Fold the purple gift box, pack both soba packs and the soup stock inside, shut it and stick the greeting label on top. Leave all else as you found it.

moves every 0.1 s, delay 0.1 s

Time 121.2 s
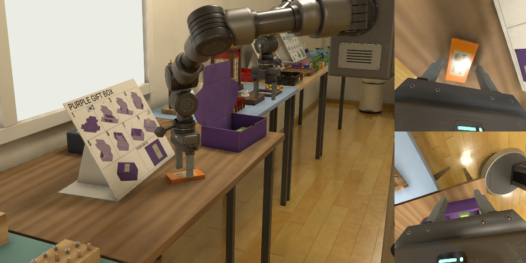C516 R570609736500600500586500449065e609504767 L492638596500600500460500592076e510528554

hold
hold
L500499500501500500475
hold
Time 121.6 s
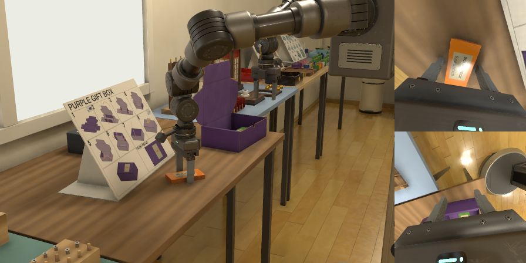C516 R570609736500600500586500449065e609504767 L492641596500600500460500592076e510530555

L500500500500500500500
hold
hold
hold
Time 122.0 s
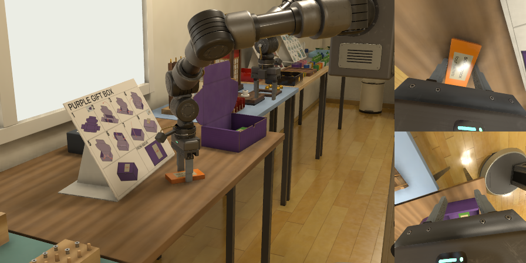C516 R570609736500600500586500449065e609504767 L492640596500600500460500592055e510530554

hold
L500500500500500500495
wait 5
L504480508500499500500
L509461518500498500500e497476503
L516451532500494500500
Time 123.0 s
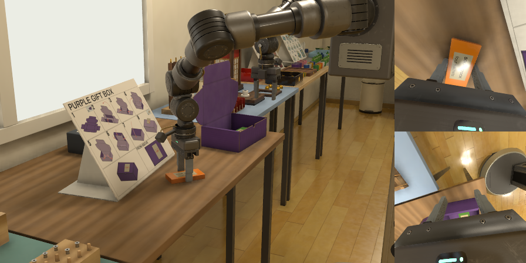C516 R570609736500600500586500449065e609504767 L492639597500600500460500591055e510529554

R501500500 L522456539500491500500
L524462545500489499500
L524464547500490499500
L525468549499490499500e494483541
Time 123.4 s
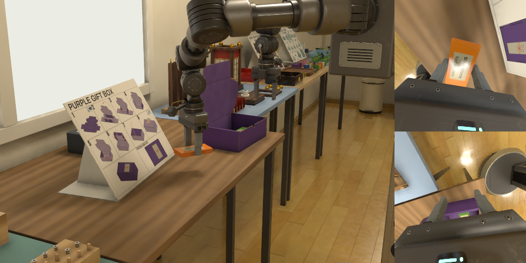C516 R570609736500600500586500449065e609504767 L499622611499600501450499587055e508520559

L526472551499490500500e495484545
L528478553500490500500e498487550
L529484555500490500500
L529491555500490500500
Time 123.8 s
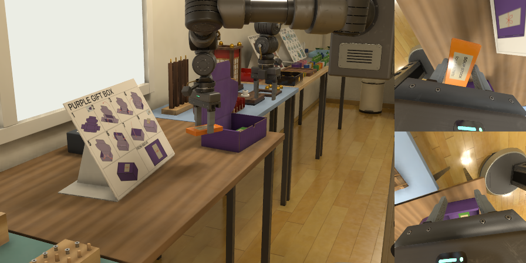C516 R570609736500600500586500449065e609504767 L508611630500600500439500579055e506514576

L529496557500490499500
L529500556500490499500
L529502556501490500500
L530505556501490500500e516507556
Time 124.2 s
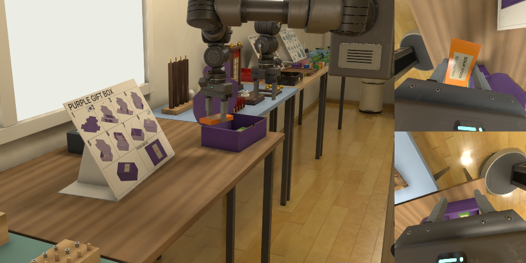C516 R570609736500600500586500449065e609504767 L518609651500600500429500571055e508515597

L530506556500490500500e521502559
L530508556500491500500e526499560
L529510556500491500500e529504558
L529510556501490500500e532508554
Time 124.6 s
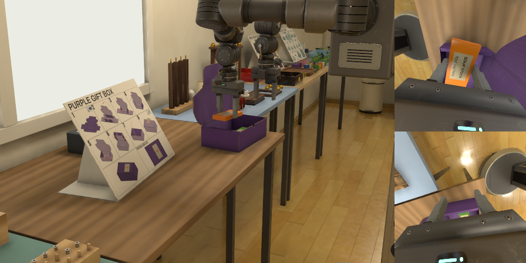C516 R570609736500600500586500449065e609504767 L529611673500600500421501561055e515516620

L527510551501491500500e532512548
L519506535501494501500e524508530
Le510507514
hold
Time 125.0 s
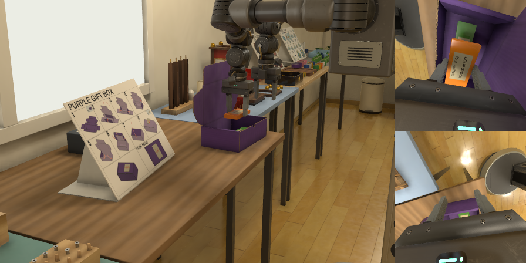C516 R570609736500600500586500449065e609504767 L539615692500600500414500552055e527520638

hold
hold
hold
L500517499
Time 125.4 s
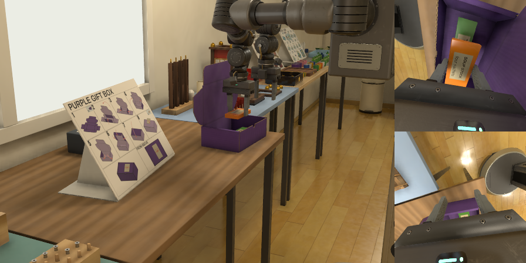C516 R570609735500600500586500449065e609504767 L539615693500600500414500551055e527520639

L499533498
L499540497
L499533499500500500500
L500525500
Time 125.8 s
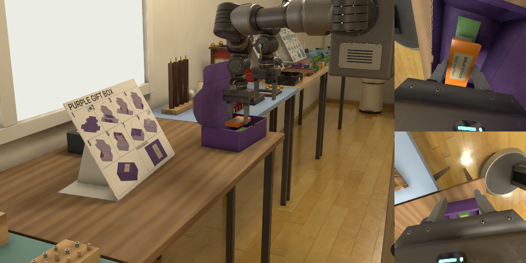C516 R570609736500600500586500449065e609504767 L539624692500600500414500551055e528527639

L501519500500500500514
L501510500
hold
L499500500
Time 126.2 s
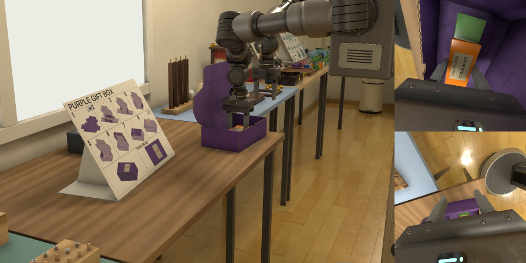C516 R570609736500600500586500449065e609504767 L539632692500600500414500551057e529533640

hold
hold
L500500500
hold
hold
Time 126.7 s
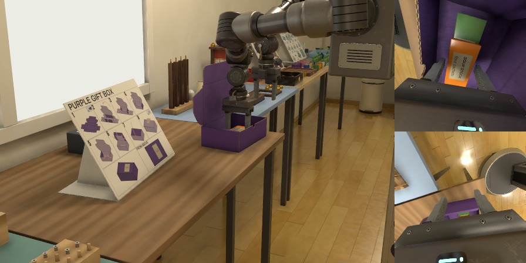C516 R570609736500600500586500449065e609504767 L539632692500600500414500551069e529533640

R488481505495500503494 L500477500e496482500
R475463511490500507486 L500454500500500500484e492464497
R462452515486500510500 L500437503501500502500
R458458515485500510490 L501438504502500504474
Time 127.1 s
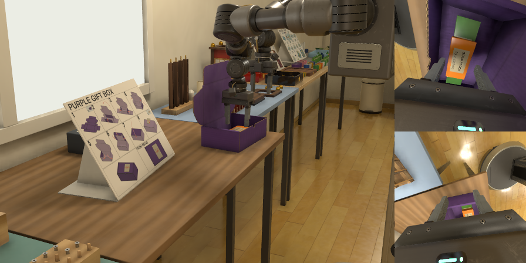C516 R564600738495600492586500449052e613501769 L538622692500600500414500551066e528527639

R452471518484500509500 L500438507504500506500e499452498
R448484519485500509500 L498439509504500507491e504444499
R458499505490500506500 L498439510504500507500e508444500
R471508487 L499439510504500507493e512444499
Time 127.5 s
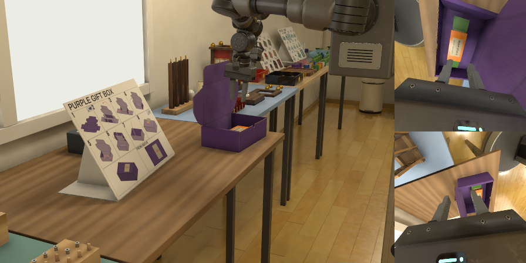C516 R545590744484595472586499449049e616500771 L538598695492600505414490551036e527508638

R480513473 L499438510504500507500e514446497
R483514471500500501473 L498438509505500508500e516449496
R489509480 L497439510505500507500e519451496
R495505491500501501460 L492443513504500506500e521454496
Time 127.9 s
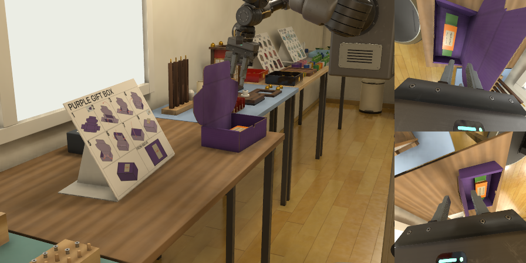C516 R538595735483594470586500449049e608505766 L537575699482598511416478550029e532488637

R499502498500501500460 L480457522e520470502
R501502500500500500466 L465472530500500501497
L454487534498500498500
L453498533498500497500
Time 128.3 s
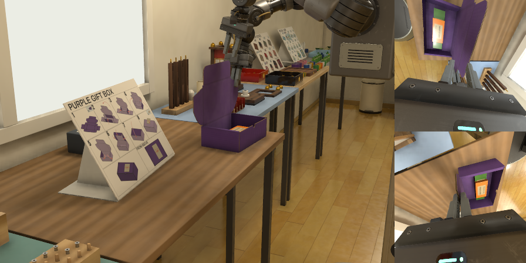C516 R538595734482594470586500449003e607506765 L529560707478597513417475549026e539476638

L466519524498500496500
L481537514498500496500
L493534505
R499501500
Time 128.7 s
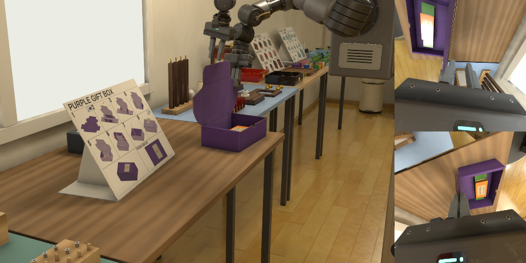C516 R537595734483594470586500449002e607506765 L517567715484598510416481550026e544486648

L499503500
hold
hold
L509501494499500498517
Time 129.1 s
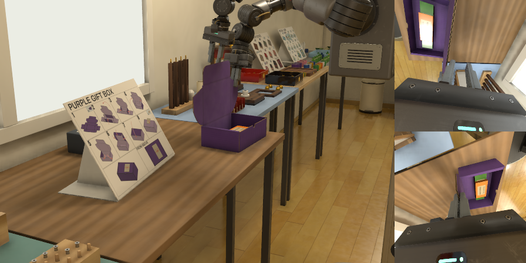C516 R537595734483594470586500449002e607506765 L517569715484598510416481550026e543489649

L517503489498500497529
L521506487
L519512488499501499525e491497491
L516519490
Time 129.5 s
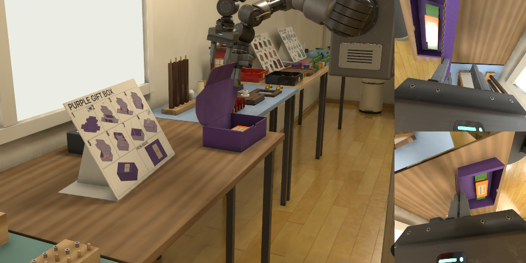C516 R537595734482594471587501450002e607506766 L522570712485599509415483550059e541488647

L513524491499500499503
L509529493
L504531495499500500496
L501530497500500501500
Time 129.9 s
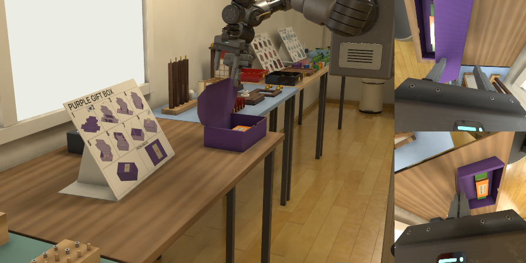C516 R537595734482594470586500449002e607506765 L527578710487599508415484550065e538490645

L499528499501501502490
L498524500
L497519501500500501496
L497515501
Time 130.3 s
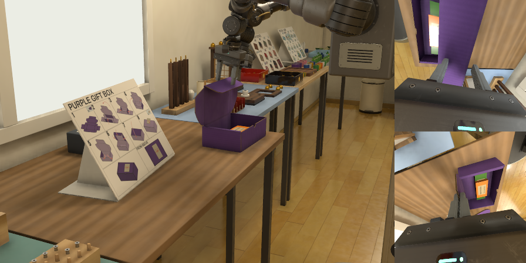C516 R537595734482594471586500449002e607506765 L527588709486599509415483551051e536496645

L497511501500500501505
L499504500500500500500
L501497499499500499513
L501487499499500498500
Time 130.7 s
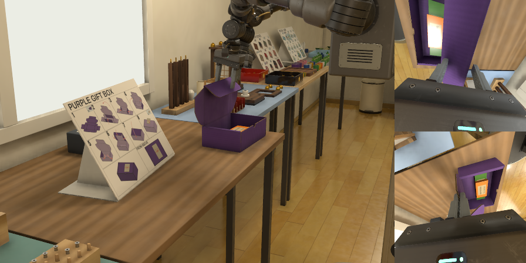C516 R537595734482594471586500449002e607506765 L527590709486599509415483550063e536498646

L501479499498501498497
L499472501498500497500
L496470500498500496483e507480499
L488470489500500496500
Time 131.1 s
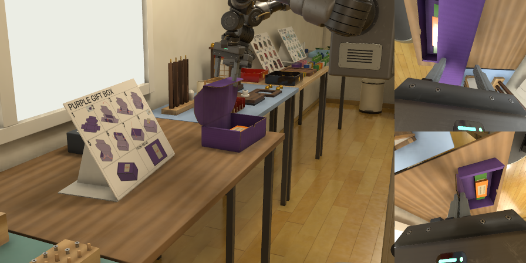C516 R537595734483594470586500449002e607506765 L527582709489599506415488551065e537494646

L479473475502500497482
L471483462504500496500
L467495456505500494500
L465501455506500493500
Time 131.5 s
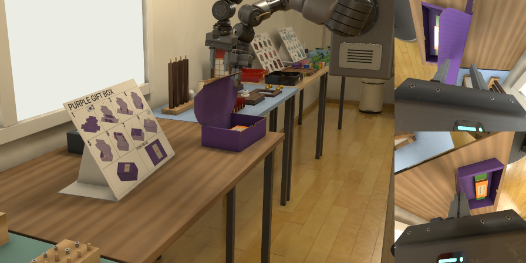C516 R537595734482594470586500449002e607506765 L519573699494599509414490551047e531487636

L466503456506500493497
L467503456506501493500e470504443
L468507458506501493497e475507446
L476522467507501492500e478519456
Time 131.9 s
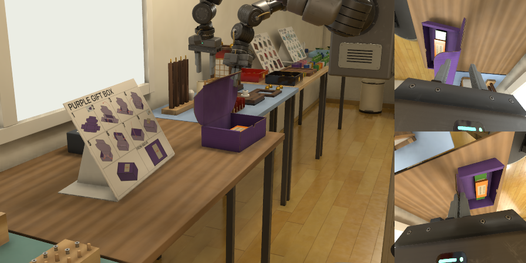C516 R537595734483594471586500449002e607506765 L507574682503598518414494551041e517488613

L484540478507500491497
L491552488507501491500
L494553493506501492462
L498537497505501495500
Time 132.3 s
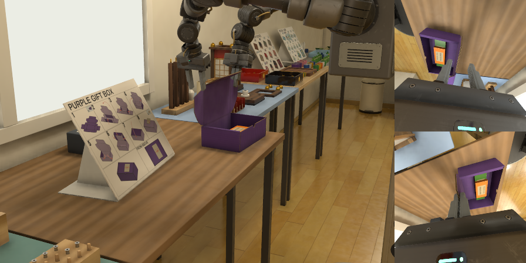C516 R537595734483594471586500449002e607506765 L501589674514595527414498551031e510498600

L500517500
L501503501
hold
hold
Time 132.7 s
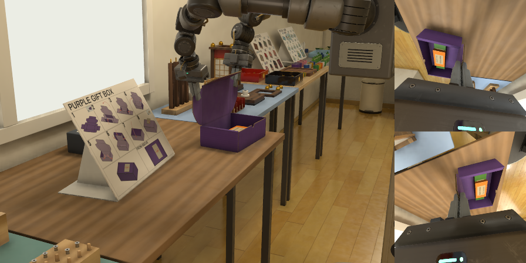C516 R537595734482594471586500449002e607506765 L501595673517594530414499552002e508506597

hold
R501501499500506500500 L502501500500494500500
R503501498500512500500 L503501499500488500500
R504501497500517500500 L505501499500482500500
R505501497499520499500 L505501499500480499500e498502489
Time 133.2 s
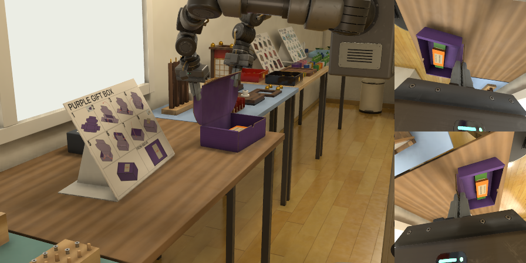C516 R538595734480594472582501443002e608506767 L501595673515594531411499546002e508507595

R505501496499521499500 L505501499500478499500
R504501496499521500500e507502505 L506501499500478499500
R504501496500521500500 L506501499500478500500
R504501495499522500500 L506501499500478500500
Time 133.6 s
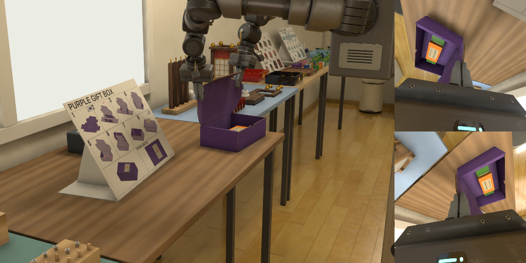C516 R539595732474594478565500424002e611508769 L503595672507594534402500521002e507508591

R503501495499522499500 L506501499499478499500
R503501495499521499500 L506501500499478499500
R503501495500521499500 L505501500499478499500
R503501495500521499500 L506501500499479500500
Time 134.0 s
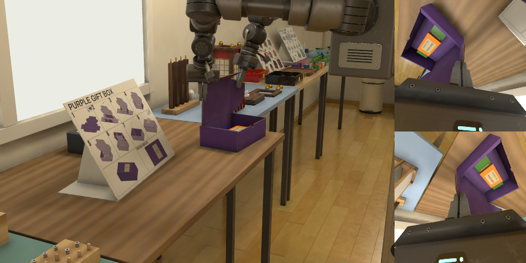C516 R541595731468594486541500409002e612508770 L506595672497594535400500493002e507509590

R502501494500521499500e493498495 L505501500499479500500
R502501495500521499500e490497492 L505501500499479500500e502497513
R501501495500520499500e488497491 L505501501499480499500
R501501496500515499500 L503501500499484499500
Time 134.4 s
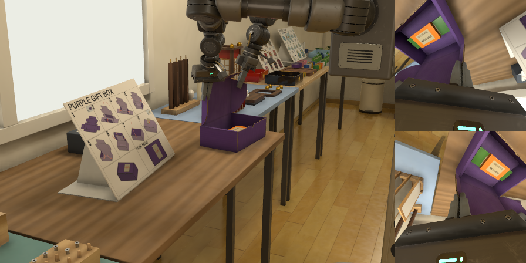C516 R541595728465594495514500401002e610508768 L508595672488594533406500466002e507510593

R503501500500503499500 L501501497499497499500
R506501504500490499516 L498501492499510500516
R512501508500481499500 L497502485499518500500
R519502512500479499518 L497502478499520500515
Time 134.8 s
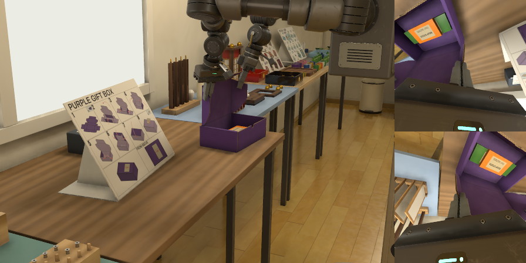C516 R542595728465594498508500400002e609508767 L509596672486594532408500460004e507509594

R523503516500479499500 L496502473500521499500
R525505521499479499500 L493504469500521499500
R518510527500479500500e529504516 L483510472500521500500
R506514532500479500525e517505509 L474514480500522500525
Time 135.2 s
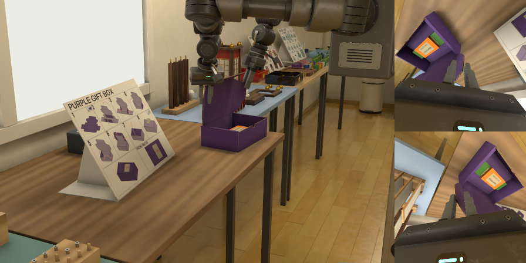C516 R550597734468594488535500406020e619509774 L507597662495594534401500486019e506510581

R491511532500479500500 L467512494500521500500
R479506529499479500533 L465506506500521500533
R471501521500478500500 L468502517500521500500
R469500514500480500500 L474499522500520500500e503494539
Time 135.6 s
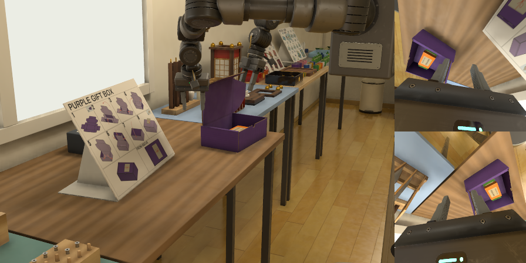C516 R548601745473594479559500419059e622511776 L496601658505594534401500514058e506512579

R478499506500487500500 L485499517500513501500e503494530
R490499503 L493499508500506501500e502497515
R499499501501499501500
hold
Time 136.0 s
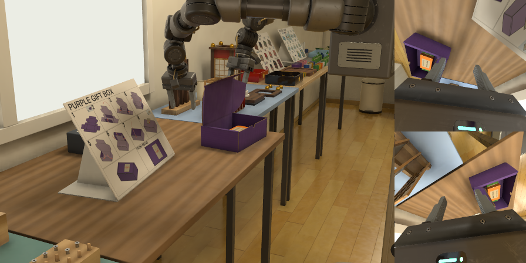C516 R539601749477594474573499432067e613511771 L489601664511594532405500533066e507511589

hold
hold
hold
hold
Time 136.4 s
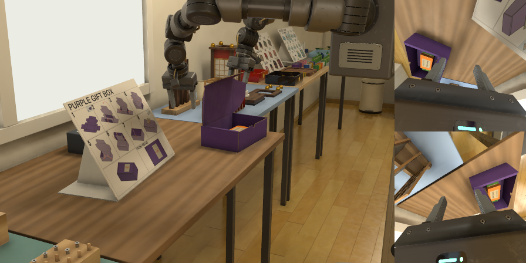C516 R540600749477594475573500432067e614511771 L489601664511594533405500532066e507511589

R500501500 L500500500
hold
L500501500
hold
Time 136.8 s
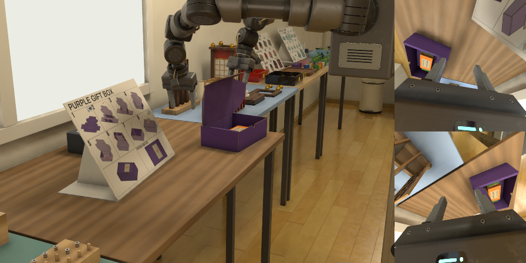C516 R540601749477594475573500432067e614511771 L489601664511594533405500532066e507511589

hold
hold
R500499494498498501500 L504499507502504499500
R500499490497496502500 L509499513504507499500
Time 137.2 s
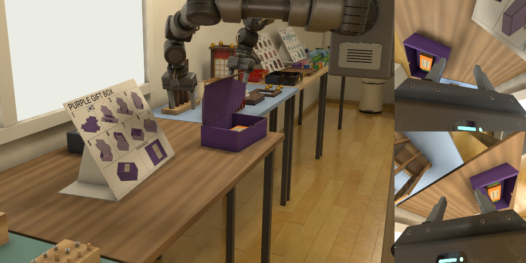C516 R540601749477594475573500432067e614511771 L489601664511594533405500532066e507511589

R503500486495496504500 L514499512505507498500
R506500486495497505500 L517500505506505497500
R508500484494498505500 L518500500507502496500
R507499482494499505500 L519500500508501496500
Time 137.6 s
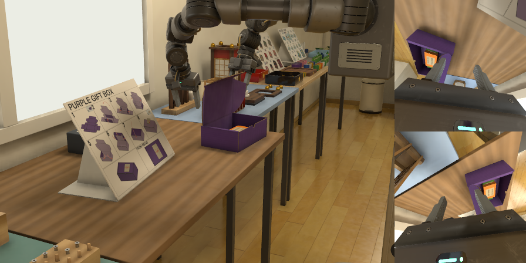C516 R541601744473591468577500436067e616513773 L494601668517591538408500540066e507512589

R505500481493500506500 L519500502509500496500
R503500481492500507500e516510509 L518500505509500496500
R501501481492500507500 L518501507509500496500
R499500481492500507500 L517500510510500495500
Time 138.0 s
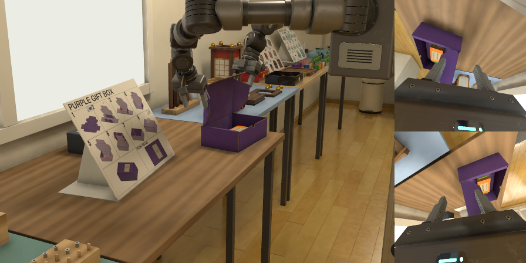C516 R543601737467585460577500436067e622516777 L501601669521585548408500540066e506517581

R496501480492500507500 L516501512510500495500
R494501481491500507500 L514500513510500495500
R492501483492500506500 L512500514509500496500
R491501485493500506500 L510501515508500496500
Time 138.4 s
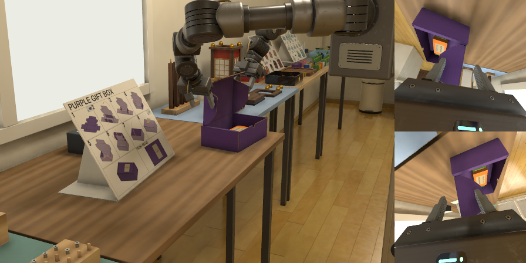C516 R541601730460577451577500436067e626521778 L506601673526577558409500541066e506522577

R489501486495499505500 L509501516507501497500e501508504
R488501486496497504500 L507501517505503498500e500506512
R488500486497494502500 L507500516503506499500e500503517
R489500487498493501490 L507500515502507499490e500502519
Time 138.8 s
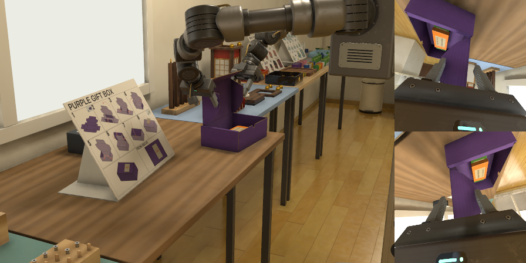C516 R538601724457571445579500439067e625526777 L510601679530572563410500543066e506526579

R489499489499492501500 L507500514501507499500
R490500491500493500477 L505500513500507500477
R491500493500495500500 L503500512
R492501495500498500486 L501500510500502500485
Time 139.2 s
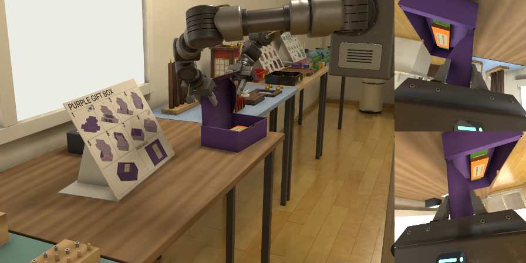C516 R534601720463571440585499447043e619526774 L512601685537571560415500552044e507526586

R492501497 L499500508
R493500499501501500488 L499500507500500500488
R494500500 L498500506
R496500500500500500500 L498500504500500501497
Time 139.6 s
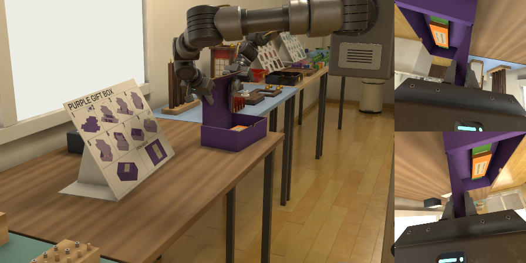C516 R531602719463571440585500447019e615526772 L511601687537571560415500553020e507526590

hold
hold
R499500501
R499500501500500500491 L500500500500500500491
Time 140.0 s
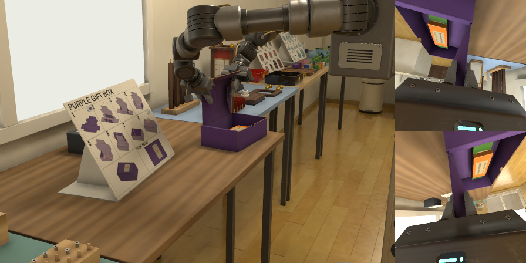C516 R530602719463571440585499448019e614526771 L511601688537571560415500553017e507526591

L500500500500500500491
hold
hold
R501500500500501500497 L499500500500500500497
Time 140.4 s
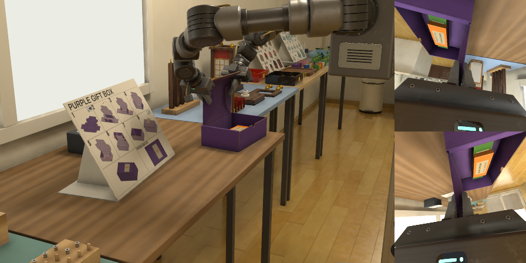C516 R530602720463571439585499448011e614526771 L511601688537571560415500553008e507526591

R501500500500501500497
hold
R500500501500500500500 L499500499500499500500
hold
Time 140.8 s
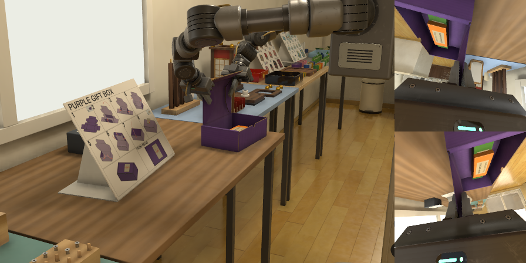C516 R530602720463571440585499447009e614526771 L511601688538571560415500553007e507526591

hold
R501500500 L500500499
R504500501 L501500496
R508499501500501500509 L502500492500499500510
R513499505501503500500 L500500487499497500500
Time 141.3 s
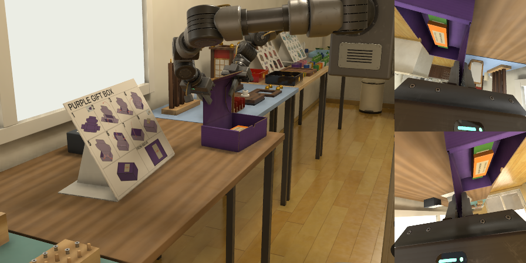C516 R531602719463571439585500448009e614526771 L511601688538571560415500553007e507526591

R516499510502505499527 L497500481498495501529
R517499514503505498500 L493499478497494502500
R515499516504505497520e512490508 L492499479496495503525
R516499521506503495500e510485506 L488499477494497503500
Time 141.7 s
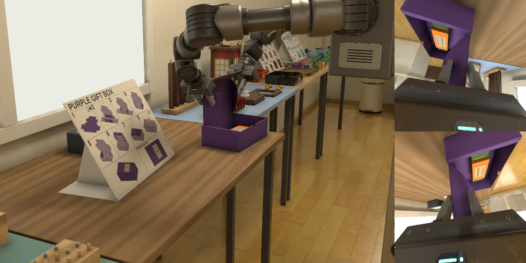C516 R536601723461573443582500443043e620526775 L510601681533573560412500548043e507525584

R516499522507502495506e508483505 L487500477493499504506
R511499516505500496500 L490499484494500503500
L496500492
R501500501
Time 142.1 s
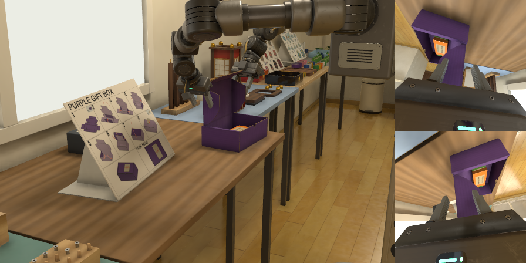C516 R541601730464579450581500441056e623520777 L506601674529579555412500547056e506521580

R500501500
hold
hold
L500499500
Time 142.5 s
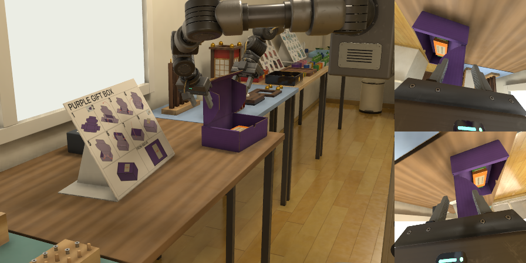C516 R541601730464579450581500442056e623520777 L506601674529579554412500547056e506521581

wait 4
L501499500
R500499499
hold
hold
hold
